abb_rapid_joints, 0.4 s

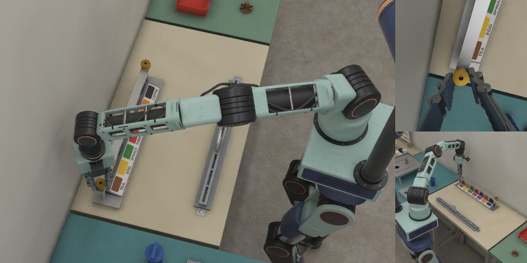R joints -44 66 -32 49 31 72 -107, 602 353 965, 0 -1 -100, -81 -59 1, 28. Torso joints 434. Base. Camera 122 1053 2585, 15 -50 -85, -94 -33 3
MoveAbsJ [-44.3,66.4,-32.3,48.5,30.7,71.9,-106.7], vmax, fine, tool0;
g_MoveTo 28.2;
Set_torso [434.5];
Set_base [0.0,0.0,0.0];

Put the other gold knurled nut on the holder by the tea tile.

MoveAbsJ [-47.1,68.3,-40.3,48.6,38.3,73.6,-57.6], vmax, fine, tool0;
g_MoveTo 0.0;
Set_torso [433.6];
Set_base [0.1,-0.1,0.0];
